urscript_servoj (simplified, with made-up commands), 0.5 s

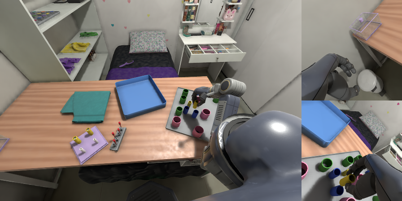R joints 73 26 -23 104 35 -97 -31, 382 -474 140, -1 -1 -100, 100 -9 -1, 14, tips 15 32 124, 24 62 126, 6 59 124, -10 42 56, -22 42 51. L joints 85 26 -44 118 10 -100 19, 342 494 166, 0 0 -100, -61 -80 0, 29, tips 14 -25 124, 24 -69 125, 6 -69 125, -10 -40 66, -21 -39 60. Torso joints 657. Base. Head -26 49. Camera 102 -35 665, 59 -29 -75, -44 -90 0
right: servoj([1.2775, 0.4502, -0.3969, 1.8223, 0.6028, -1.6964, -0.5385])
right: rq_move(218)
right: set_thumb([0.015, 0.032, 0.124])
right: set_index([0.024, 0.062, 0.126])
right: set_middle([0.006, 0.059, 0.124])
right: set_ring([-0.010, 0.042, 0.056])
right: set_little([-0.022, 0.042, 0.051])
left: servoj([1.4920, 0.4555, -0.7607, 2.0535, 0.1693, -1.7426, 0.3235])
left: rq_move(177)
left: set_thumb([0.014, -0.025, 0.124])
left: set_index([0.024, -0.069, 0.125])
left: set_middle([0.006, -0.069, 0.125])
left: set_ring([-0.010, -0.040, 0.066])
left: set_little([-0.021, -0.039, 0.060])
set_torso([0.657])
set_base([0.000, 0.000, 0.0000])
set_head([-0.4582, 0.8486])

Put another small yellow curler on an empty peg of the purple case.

right: servoj([1.1649, 0.2865, -0.5406, 2.0589, 0.5791, -1.7506, -0.4836])
right: rq_move(255)
right: set_thumb([0.017, 0.041, 0.121])
right: set_index([0.022, 0.054, 0.123])
right: set_middle([0.006, 0.058, 0.124])
right: set_ring([-0.011, 0.042, 0.056])
right: set_little([-0.021, 0.041, 0.051])
left: servoj([1.4905, 0.4592, -0.7591, 2.0539, 0.1720, -1.7461, 0.3250])
left: rq_move(178)
set_torso([0.656])
set_base([0.000, 0.000, -0.0002])
